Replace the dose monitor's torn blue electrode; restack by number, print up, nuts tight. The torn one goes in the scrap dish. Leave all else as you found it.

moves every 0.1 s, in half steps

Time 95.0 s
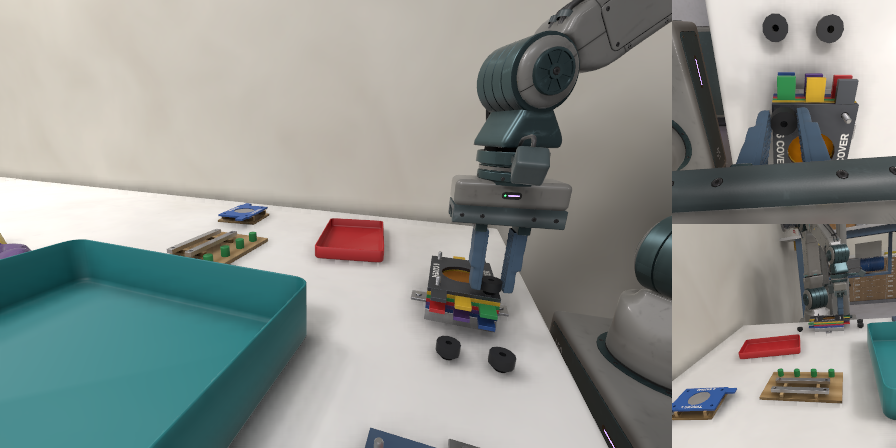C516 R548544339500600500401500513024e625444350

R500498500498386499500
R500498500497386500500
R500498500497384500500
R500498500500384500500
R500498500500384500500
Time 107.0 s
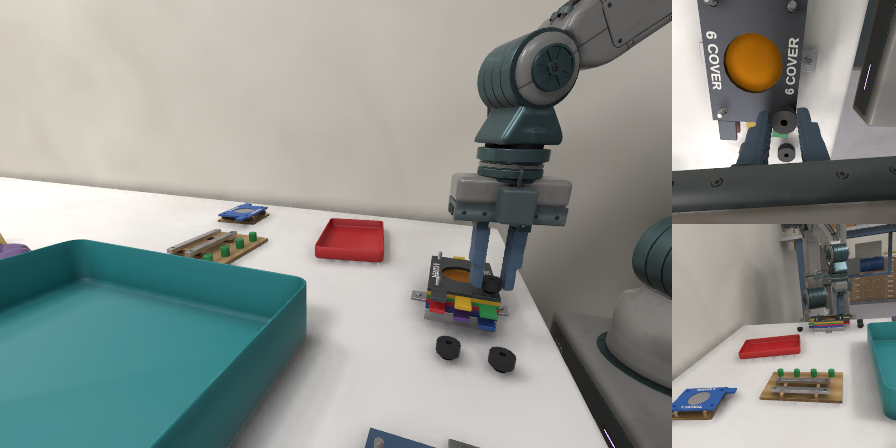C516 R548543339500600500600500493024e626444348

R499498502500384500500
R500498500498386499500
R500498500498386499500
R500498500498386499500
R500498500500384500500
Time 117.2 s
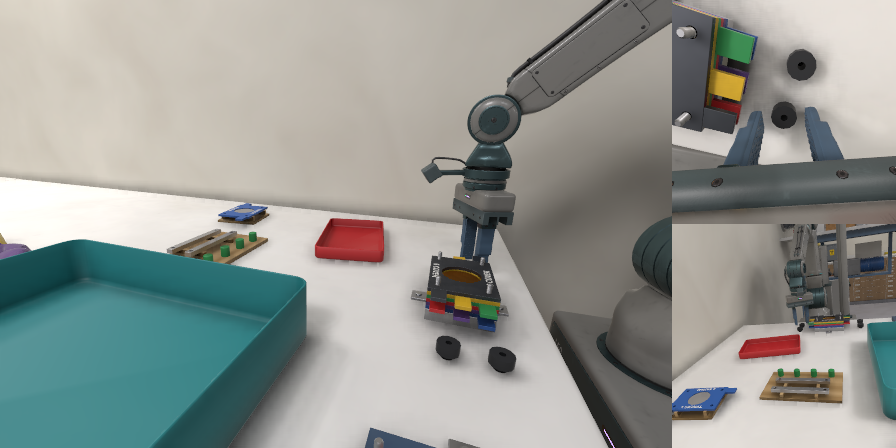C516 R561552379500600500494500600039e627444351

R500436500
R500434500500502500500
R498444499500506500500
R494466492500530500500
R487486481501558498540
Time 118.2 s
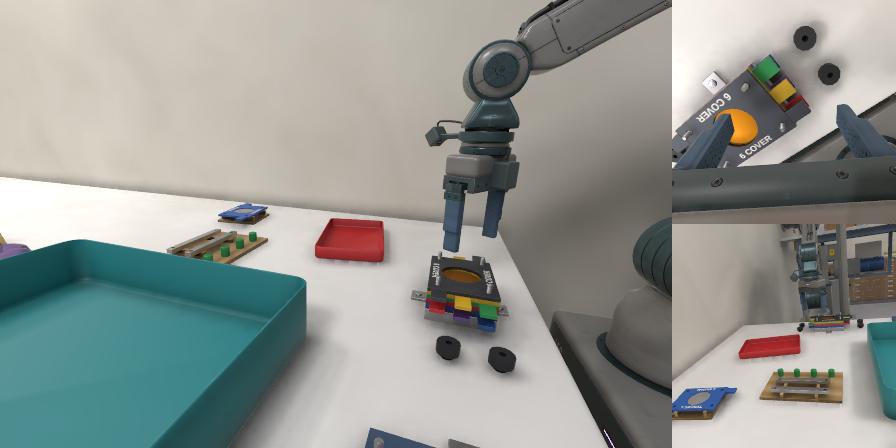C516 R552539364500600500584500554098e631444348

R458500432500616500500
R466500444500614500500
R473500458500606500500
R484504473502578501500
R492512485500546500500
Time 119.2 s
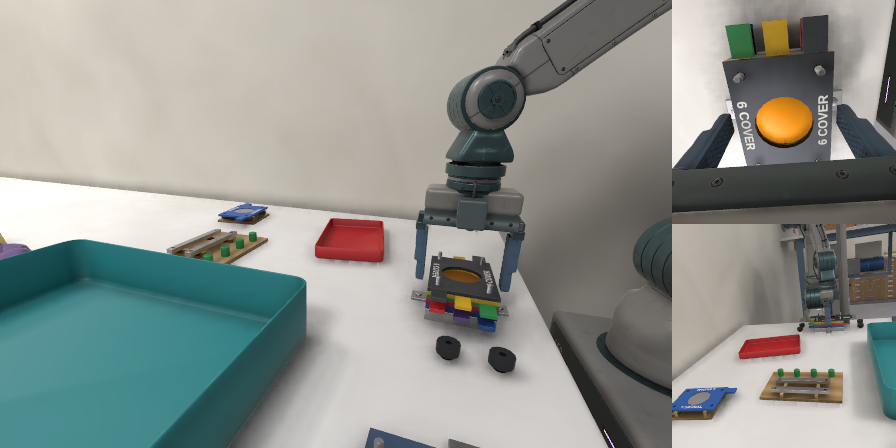C516 R545550352500600500595500468098e619444348

R500520500
R500510500
hold
hold
hold
R502500501500500500472
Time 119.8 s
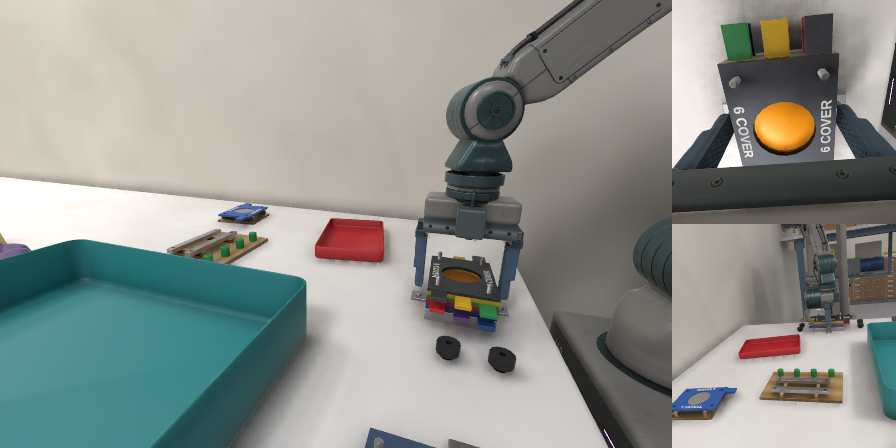C516 R545552352500600500595500468097e618444349

hold
hold
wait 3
R500494500
R500486500
R500470500
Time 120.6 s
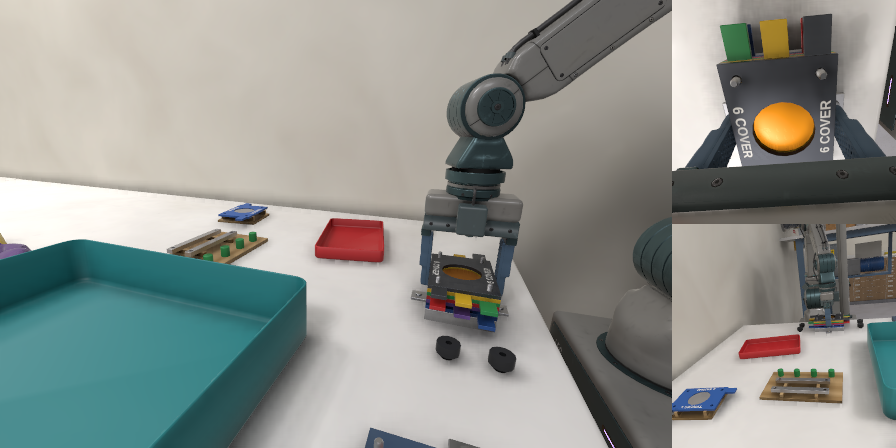C516 R545550352500600500595500468084e618444349

R500460500
R500450500
R497452500
R497460500
R493472502
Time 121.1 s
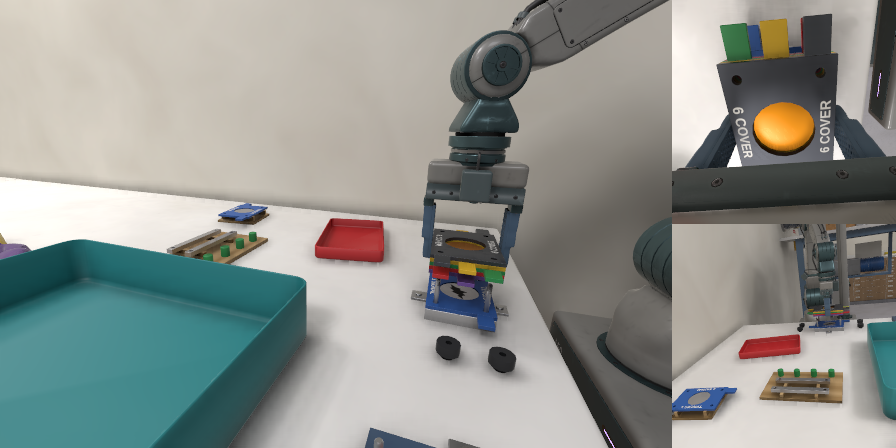C516 R545540352500600500595500468084e624444347

R475484505
R452494509
R424500514
R405500518
R394504519
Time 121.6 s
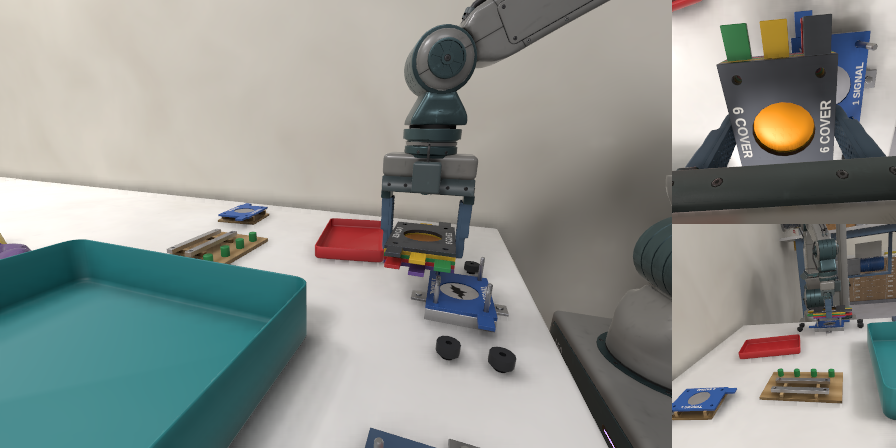C516 R528539355501600500595500468084e611445351

R395514520
R413536517
R437556511e423524510
R466566505
R486560501
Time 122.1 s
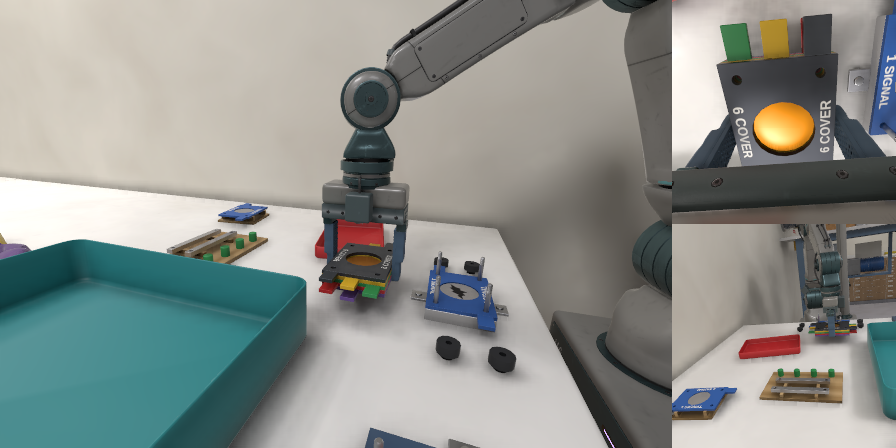C516 R511551358501600500595499468084e590451355

R499544502
R500528500
R501512498
hold
hold
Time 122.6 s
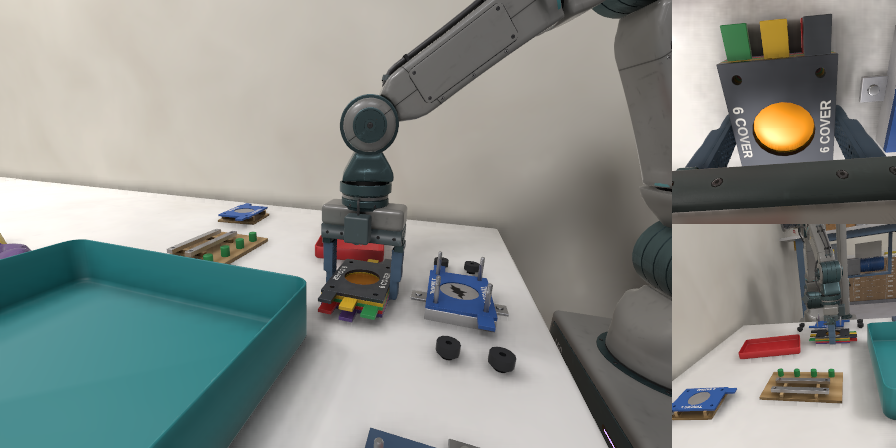C516 R511556358500600500595500468084e586452355

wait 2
R500500500
R500502500
R500506500
R500506500
R500504500
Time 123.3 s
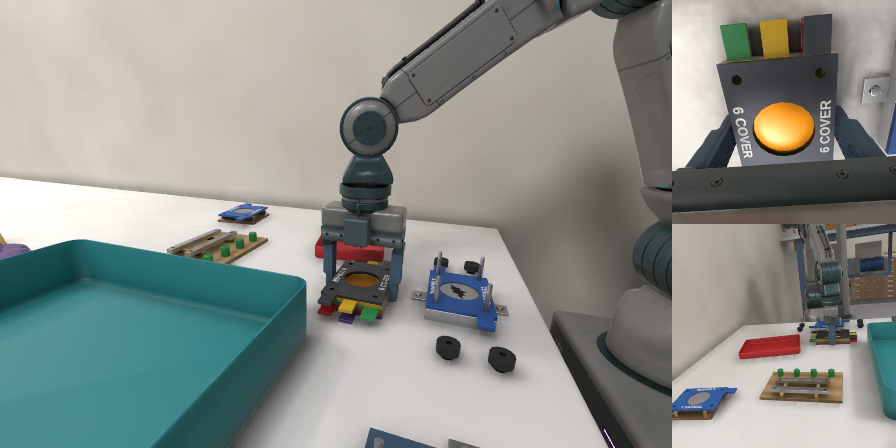C516 R511557358500600500595500468084e586452355

R500498500
hold
hold
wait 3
R502500501500500500514
hold
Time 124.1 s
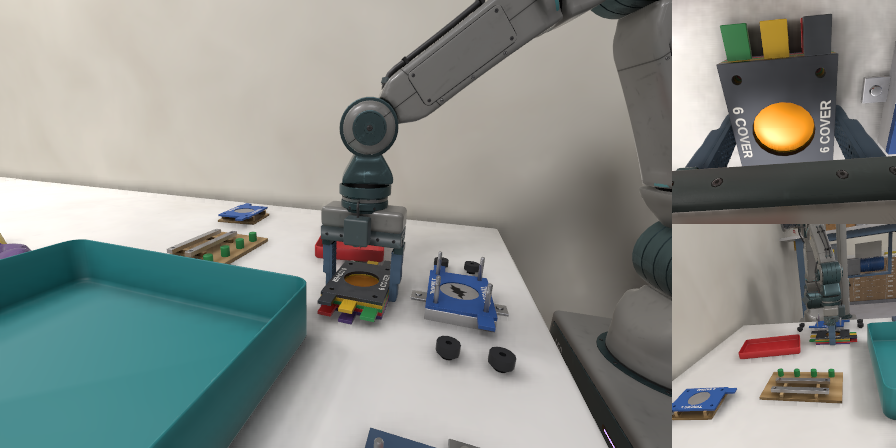C516 R511557358500600500595500468095e586452355

hold
hold
R500494500
R500480500
R500460500
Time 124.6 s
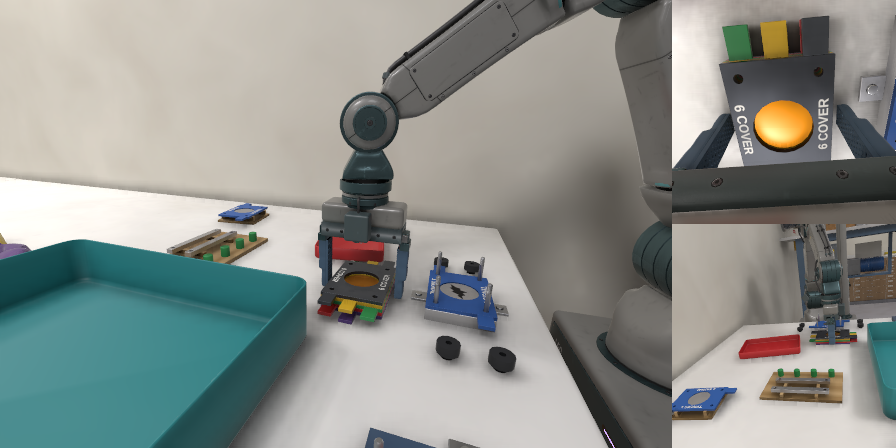C516 R511555358500600500595500468098e587452355

R500438500
R507430498
R522438496
R548458491
R577480485
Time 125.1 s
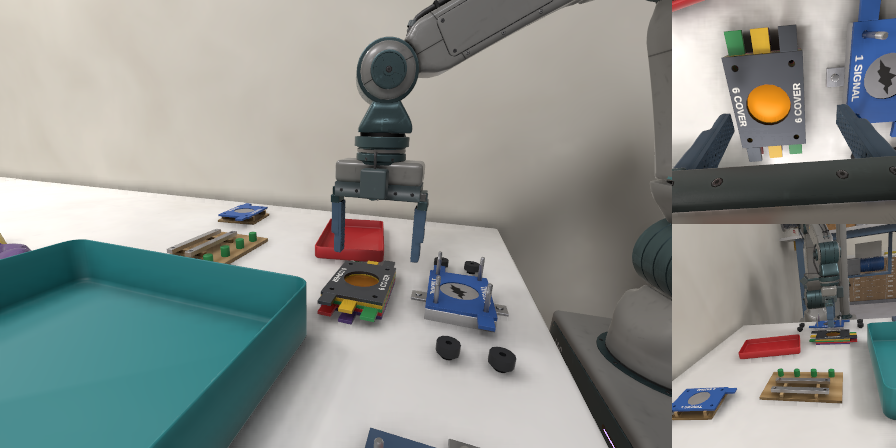C516 R518541357500600500595500468098e597448353

R601494482
R613498479
R609500481
R588500484
R560502489
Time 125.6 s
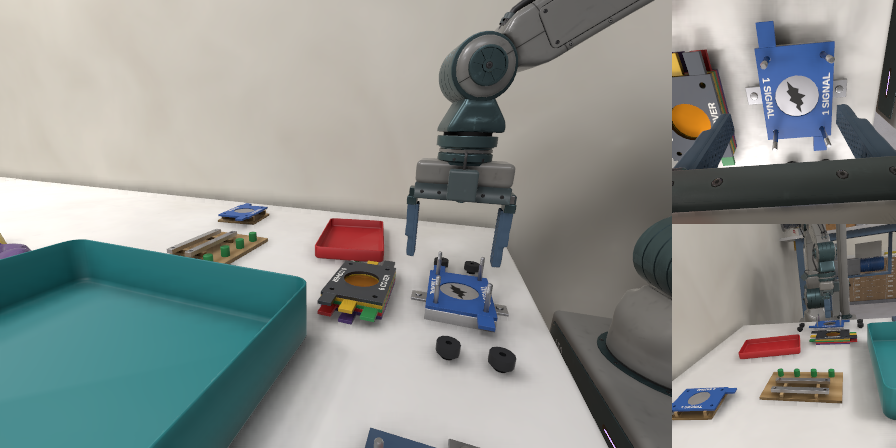C516 R542541352500600500595501468098e620444349

R529502494498500499500
R510512498
R502532501
R502548501
R500550500
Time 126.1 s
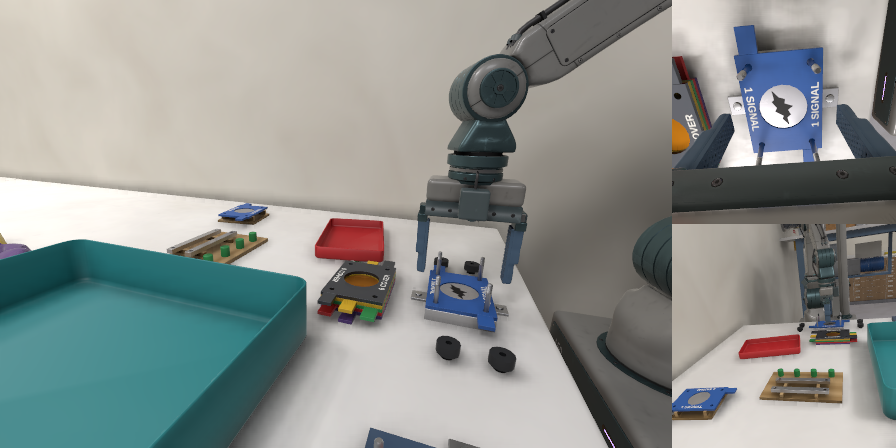C516 R545548352500600500595500468098e621444348

R500542500
R500530500
R500516500
R500506500
hold
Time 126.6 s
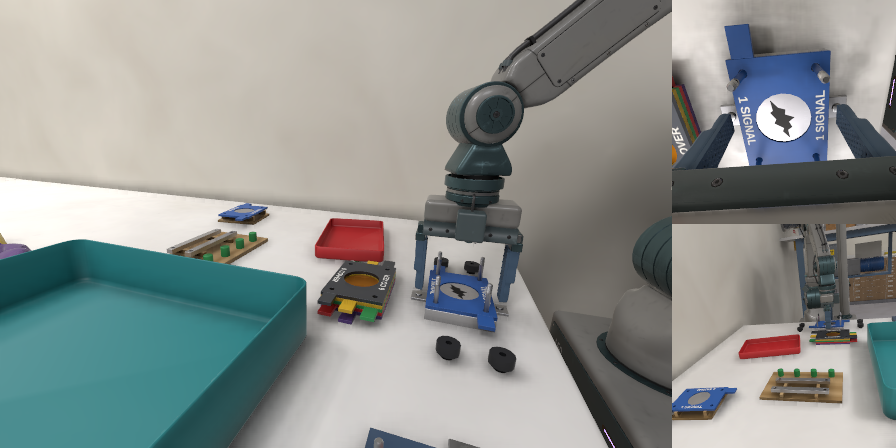C516 R545553352500600500595500468098e617444349

hold
hold
R500500500500500500495
hold
R500500500500500500495
hold
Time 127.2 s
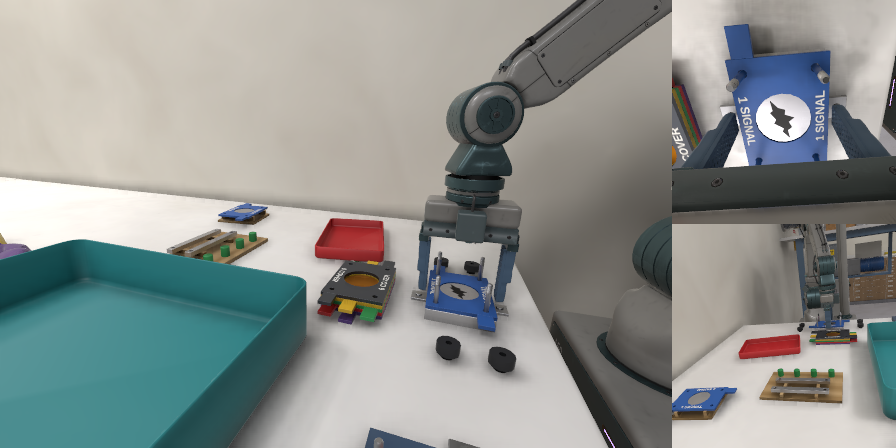C516 R545553352500600500595500468089e617444349

R500500500500500500495
hold
R500500500500500500495
hold
R500500500500500500495
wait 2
R500494500
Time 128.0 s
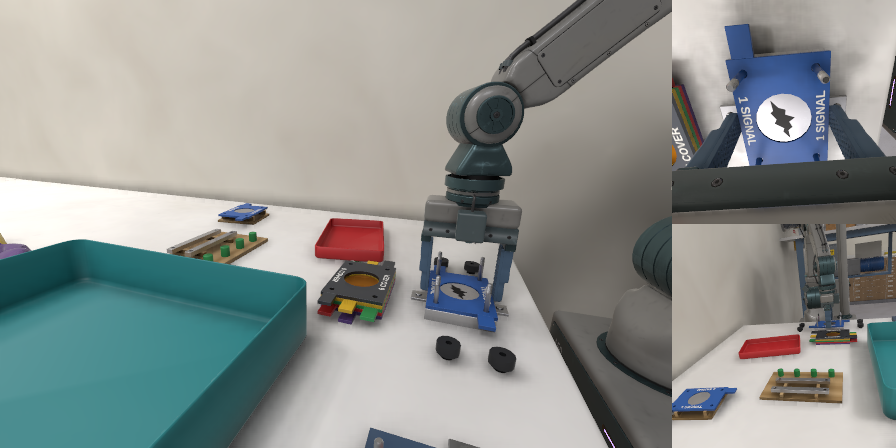C516 R545553352500600500595500468083e617444349

R500486500
R500472500
R500462500
R500454500
R499452502
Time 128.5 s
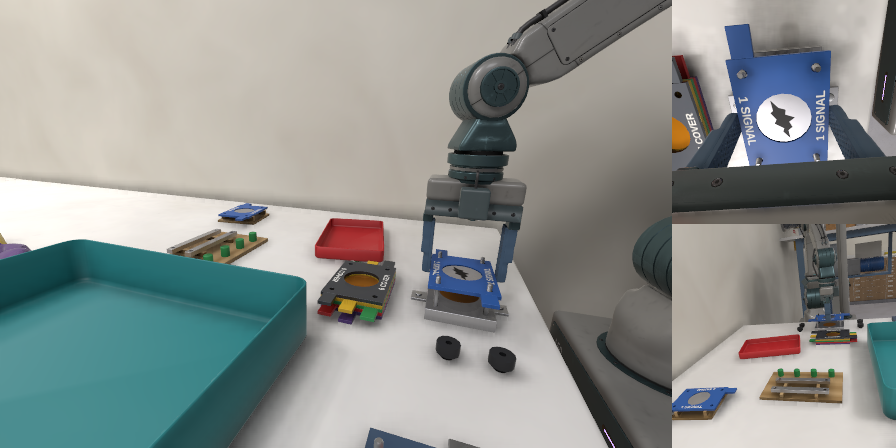C516 R545545352500600500595500468083e621444348

R499458502
R496468505
R486482519500498500500
R471492539500496500500
R453498566500494500500
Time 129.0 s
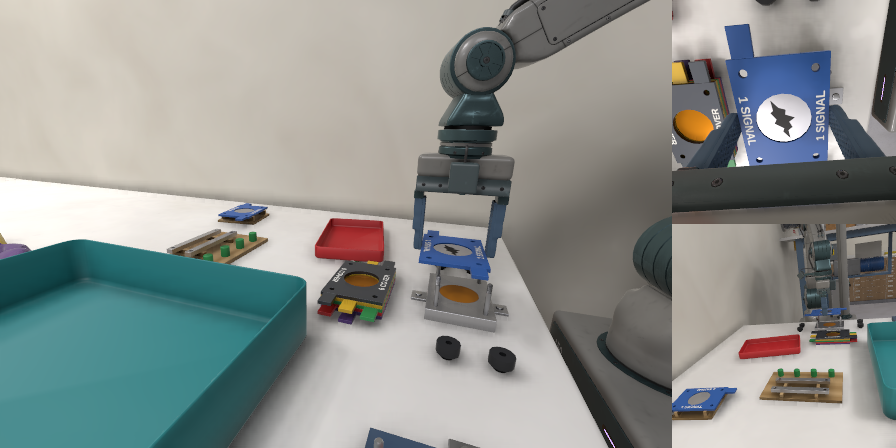C516 R541539357500600500595500470083e622444349

R437500588500490500500
R425500604500488500500
R420502613502488501500
R419500615502488501500
R420502613502488501500
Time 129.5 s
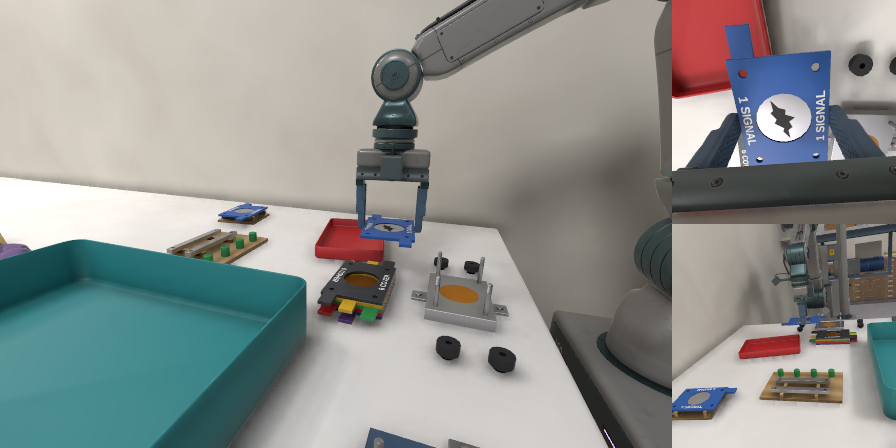C516 R522539384500600500598500480083e601447357

R426514603499490502500
R435526590499492502500
R453528566502494501500
R470522540502494501500
R487512518
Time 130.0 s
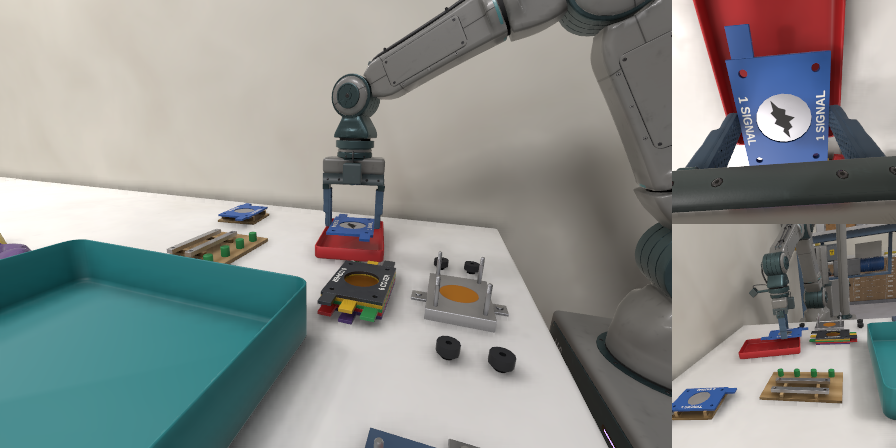C516 R509544401500600500599500486083e585454366

hold
hold
hold
hold
R501500511
R503500527
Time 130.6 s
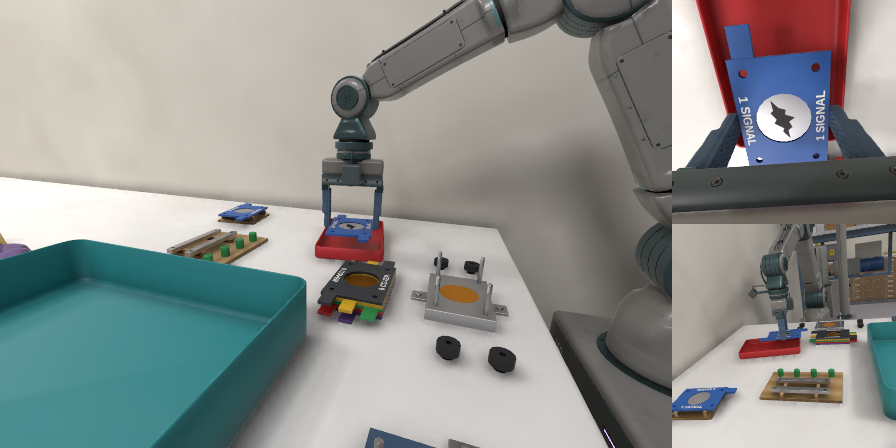C516 R509545402500600500599500486083e584455367

R508502549
R510508562
R510524556
R505540536
R502546515
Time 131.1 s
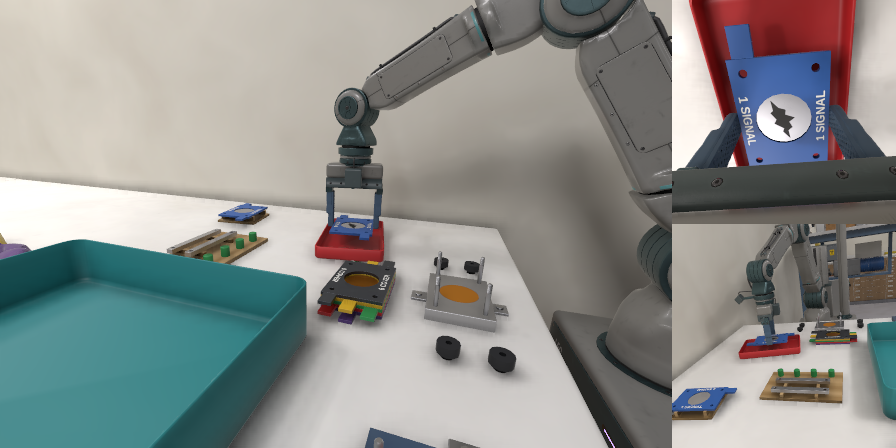C516 R511549414500600499599500486083e581458373

R502542504
R500530500
R500520500500498500500
R498508499
R500502500500500500510
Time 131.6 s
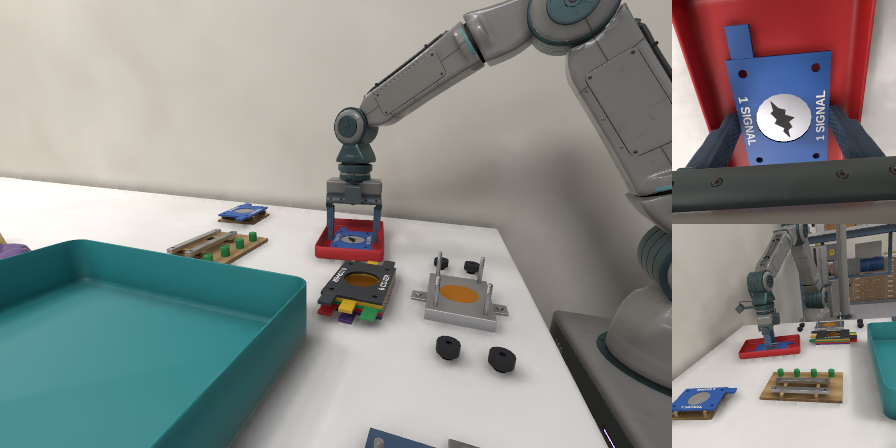C516 R511556415500600500599500487083e579459374

R500500500500500500508
R500500500
hold
hold
hold
R500486500
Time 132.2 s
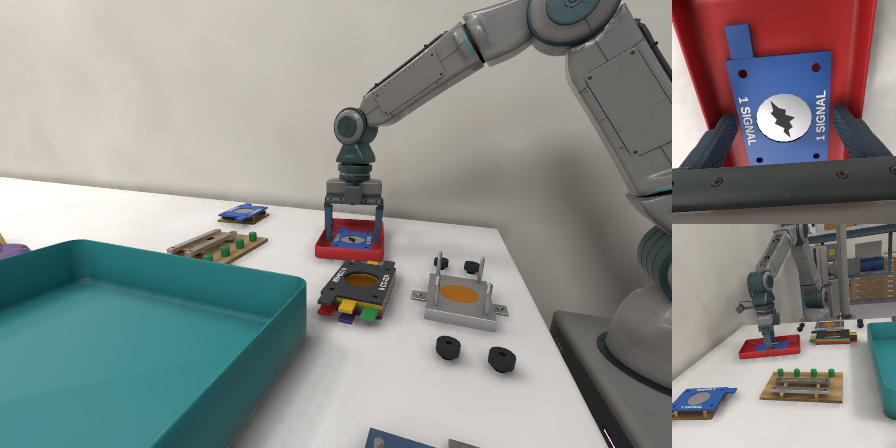C516 R511556415500600500599500487091e579459374

R500470500
R500446500
R499432502
R488428508
R473434516500502500500
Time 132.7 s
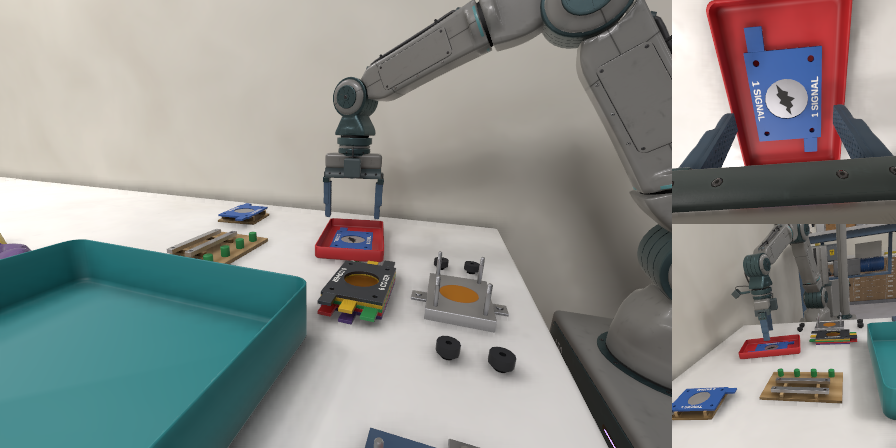C516 R510543415500600500599500487091e582457372

R447456531
R425476546500502500507
R405496558500504503500
R394502564502504510500
R387502566506504524500
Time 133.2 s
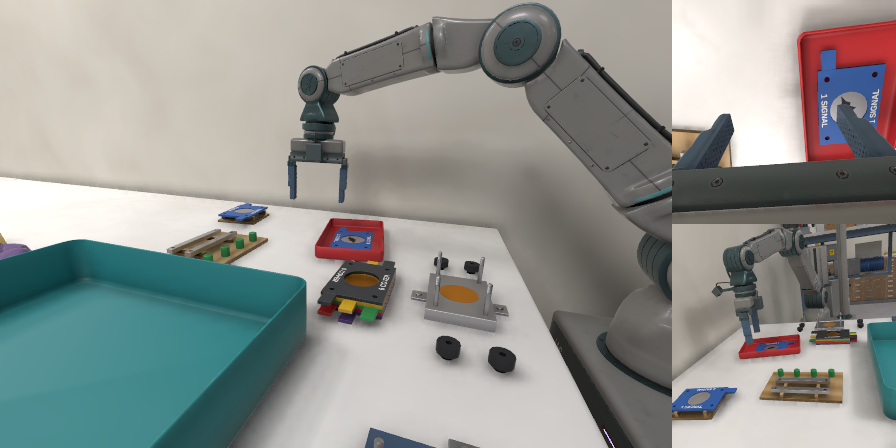C516 R488537428496600500599504484098e567470381

R383500570508504539500
R380498571511504552500
R381498569512504556500
R387498563510504549500
R399496558508504539500
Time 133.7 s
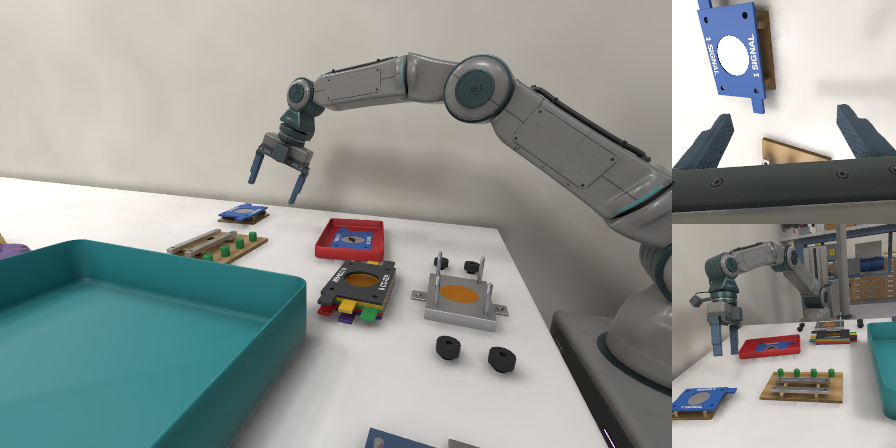C516 R459536444458590508589543483098e559483390

R425498543505502525500
R454498529
R480498514
hold
R499500502
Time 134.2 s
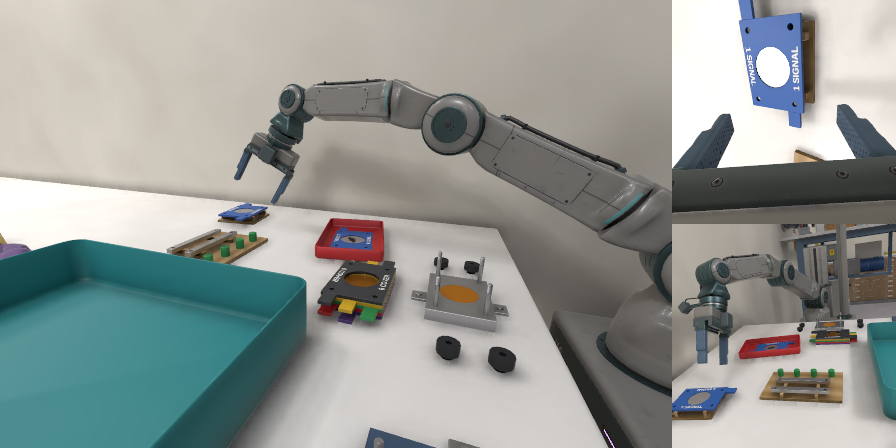C516 R451536449451587510585550483098e553497395

hold
hold
R494512492500502500460
R487526481498502499460
R479544466500500497460
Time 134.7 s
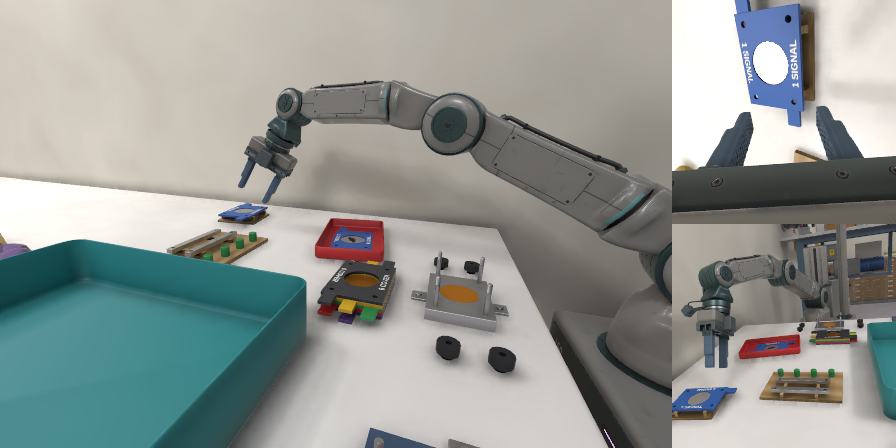C516 R449539446452587510585549482050e552496395

R478552462500500494468
R478548462
R482538471
R492520485
R497506495
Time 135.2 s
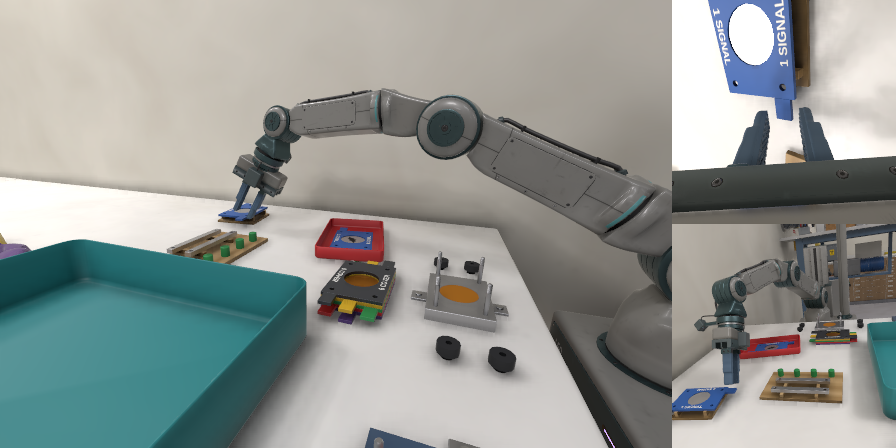C516 R445548439454588510586547482028e549498391

R500500500
hold
hold
R497504500
R494510500
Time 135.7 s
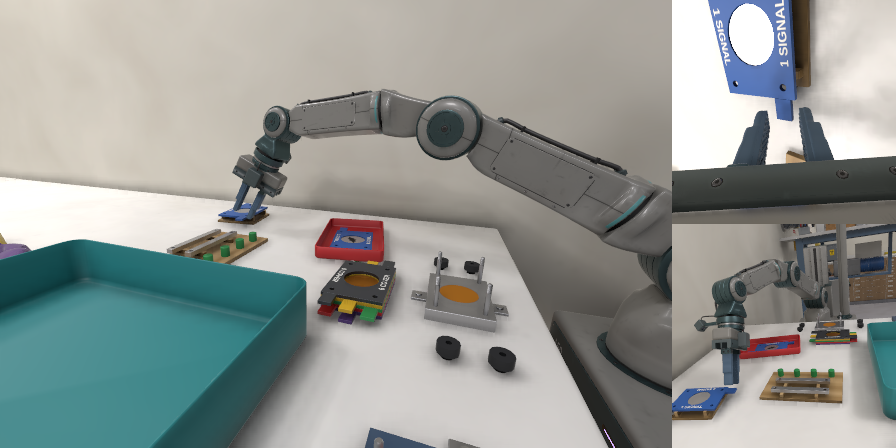C516 R445549439454588510586548482028e549498391

R490518502
R490522502
R490520502
R492516501
hold
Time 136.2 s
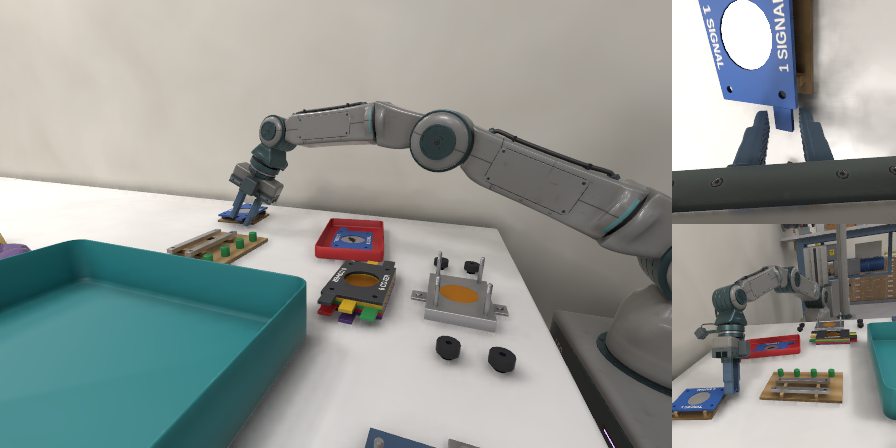C516 R443553440454588510586547482028e547503391

hold
hold
R500500500498502499472
hold
R500500500500500500500
hold
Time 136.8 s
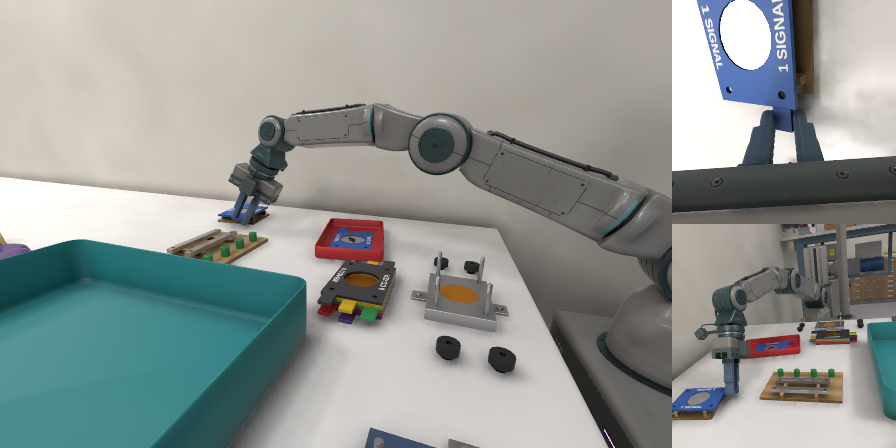C516 R443553440454588510586547481017e547504391

hold
hold
R500494500
R500486500
R501474498
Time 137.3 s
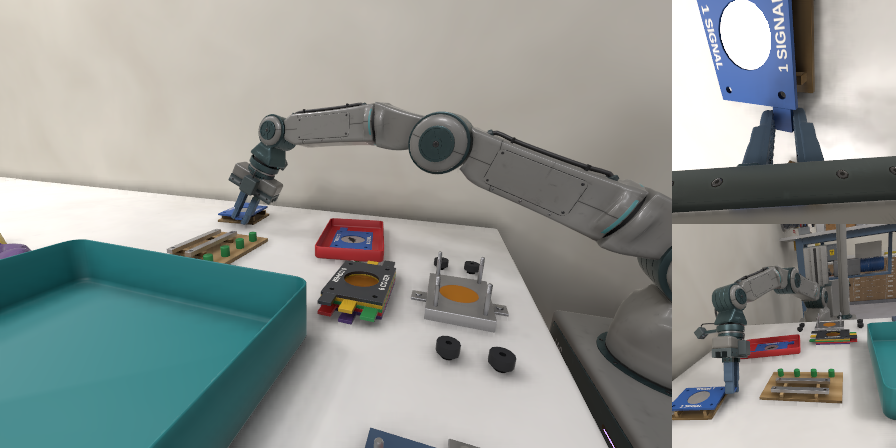C516 R443552440454588510586547481017e547504391

R505462494
R514450478
R525446459501502498500
R539446434500502497500e547390456
R551456414500502497500
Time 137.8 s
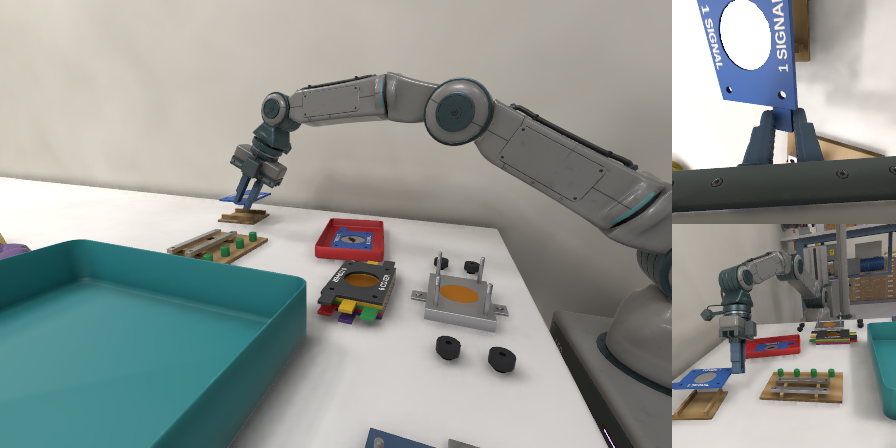C516 R447541432454588510586547481017e552489386

R560472404500502497500
R562488398498504496500
R562498398498504496500
R561500399498504496500
R562500398
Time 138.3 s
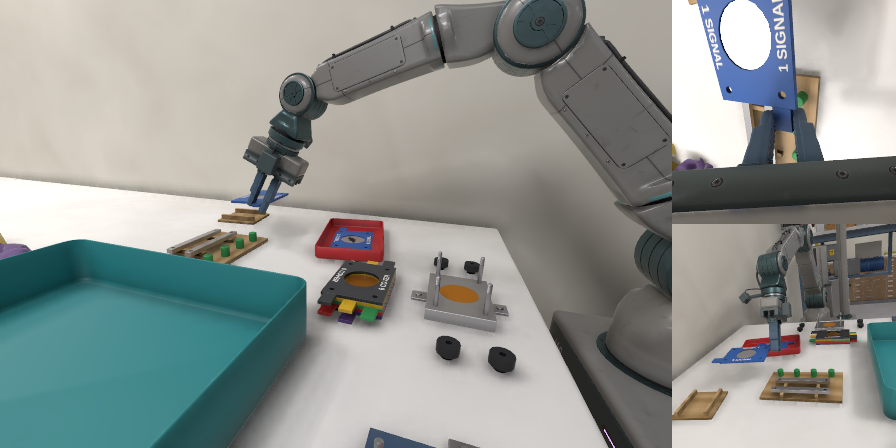C516 R462537407456589511587545478017e568465370

R562502398500502494500
R562500398500502494500
R561498399500504494500
R561500399
R561500399500502497500
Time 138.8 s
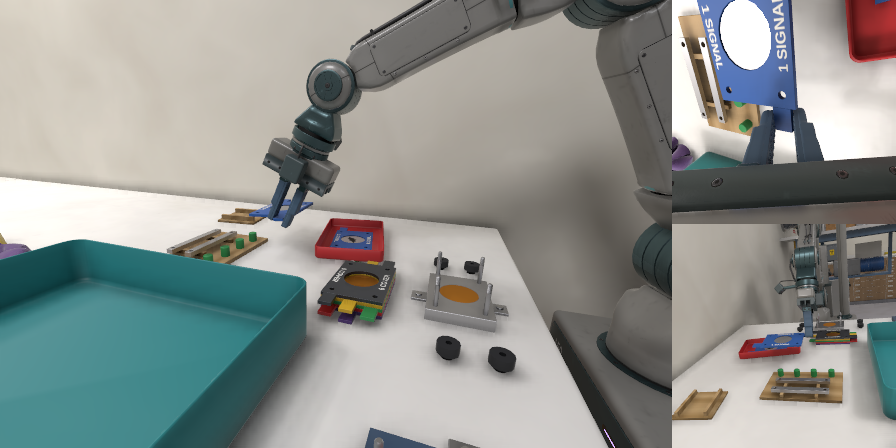C516 R478538382460591511587542475017e582454356

R561500397500502497500
R560500398498504496500
R560500398
R561500399498502496500
R561498399500502497500
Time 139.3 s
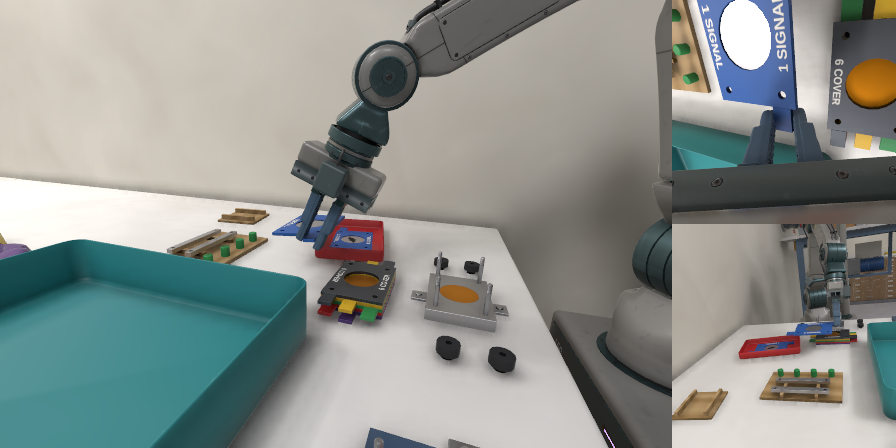C516 R493538356462592511588540473017e596448347

R560502401500504497500
R555510407500504497500
R550524419
R537544439500502497500
R525556459
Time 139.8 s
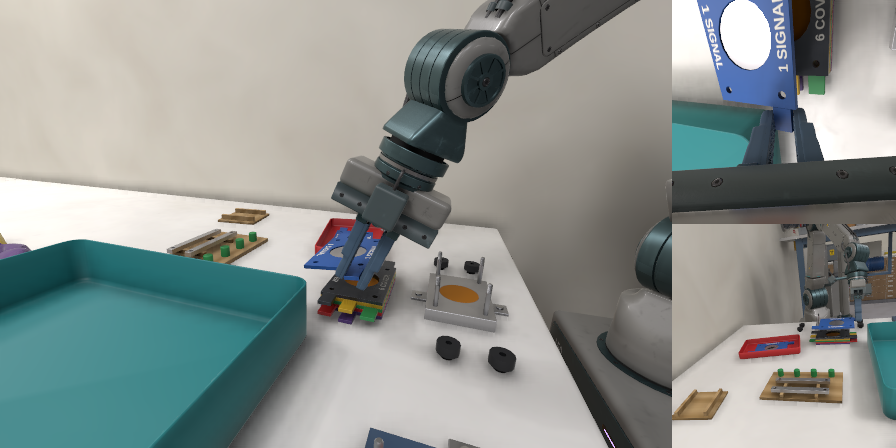C516 R507542335464592512588538471017e604446343

R513552479
R504538493
R500518500
R500506503500500500513
hold
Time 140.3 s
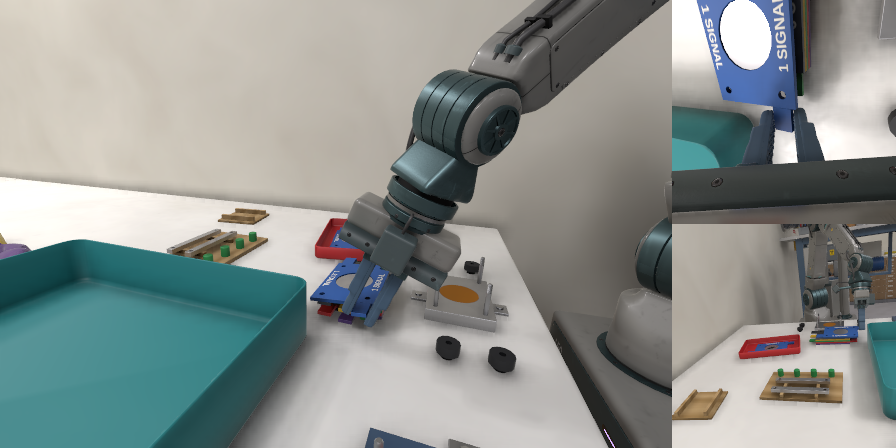C516 R508551332464593512588538470030e600447342

R500500500498500499500
hold
hold
R503492500
R507482498
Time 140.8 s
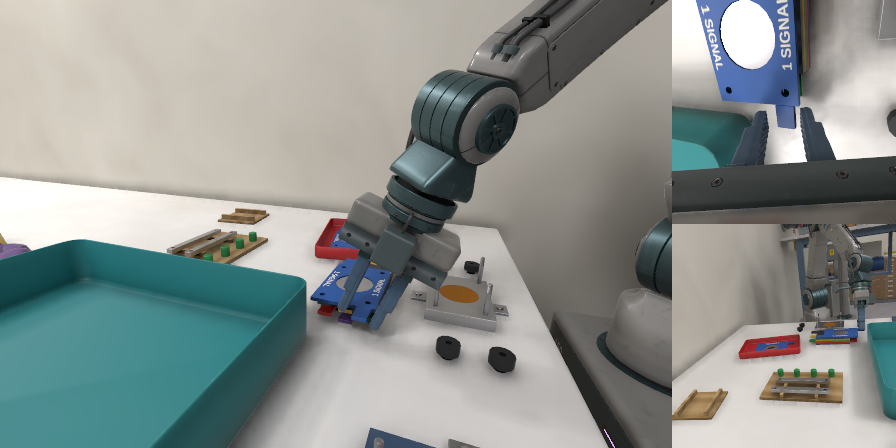C516 R508550332465593512588537470030e601447342

R511472496
R511470496
R507480498
hold
hold
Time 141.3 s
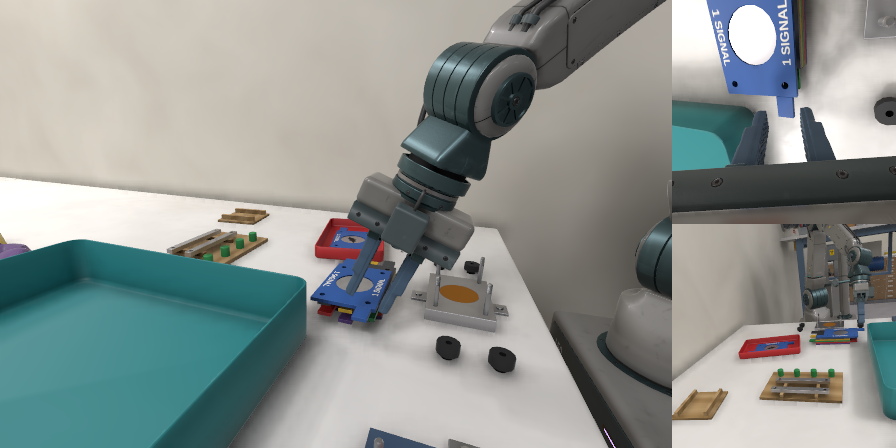C516 R510545332465593512588537470030e605446343

hold
R498490511497500495540
R497482524496500486540
R495478546491500477540
R494484559489500470538
